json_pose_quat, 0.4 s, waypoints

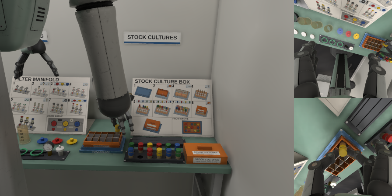R 433 -313 94, -2 -1 -100, -84 -54 2, 18, tips 0 -18 145, 23 78 145, 0 17 146, -23 78 145. L 485 13 334, 0 0 -100, 0 -100 0, 126, tips 0 76 145, 23 -74 147, 0 -74 147, -23 -74 147. Base. Camera -487 -269 529, 93 -18 -32, -19 -98 1
{"right": {"position": [0.433, -0.313, 0.094], "rotation": [0.008, 0.877, -0.481, -0.009], "gripper": 0.018, "thumb": [0.000, -0.018, 0.145], "index": [0.023, 0.078, 0.145], "middle": [0.000, 0.017, 0.146], "ring": [-0.023, 0.078, 0.145]}, "left": {"position": [0.485, 0.013, 0.334], "rotation": [0.001, -1.000, 0.000, 0.001], "gripper": 0.126, "thumb": [0.000, 0.076, 0.145], "index": [0.023, -0.074, 0.147], "middle": [0.000, -0.074, 0.147], "ring": [-0.023, -0.074, 0.147]}, "base": [0.000, 0.000, 0.000]}

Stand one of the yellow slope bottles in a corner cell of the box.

{"right": {"position": [0.433, -0.313, 0.068], "rotation": [0.009, 0.877, -0.481, -0.007], "gripper": 0.003, "thumb": [0.000, -0.015, 0.144], "index": [0.023, 0.086, 0.141], "middle": [0.000, 0.013, 0.145], "ring": [-0.023, 0.086, 0.141]}, "left": {"rotation": [0.000, -1.000, 0.000, 0.002]}}
